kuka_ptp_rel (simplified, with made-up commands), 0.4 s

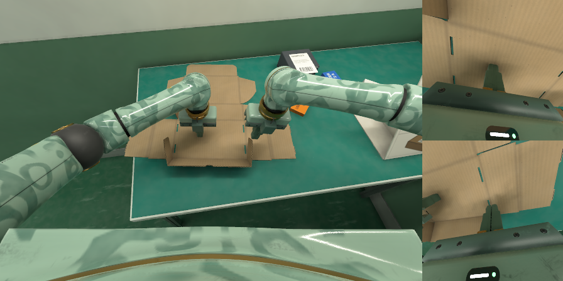R joints 70 37 -89 100 95 -87 91, 436 -139 71, 0 12 -99, -1 -99 -12, 0. L joints 54 9 -68 70 81 -106 87, 477 39 15, -1 0 -100, -2 -100 0, 0. Torso joints 376. Base. Camera 118 -1 595, 49 0 -87, 0 -100 0

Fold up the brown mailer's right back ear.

R: PTP_REL {A1 0.59, A2 -4.54, A3 1.98, A4 -21.58, A5 2.67, A6 -1.14, A7 -16.36}
R: GRIP(5.0)
L: PTP_REL {A1 -0.01, A2 0.00, A3 -0.02, A4 0.07, A5 0.00, A6 -0.05, A7 0.09}
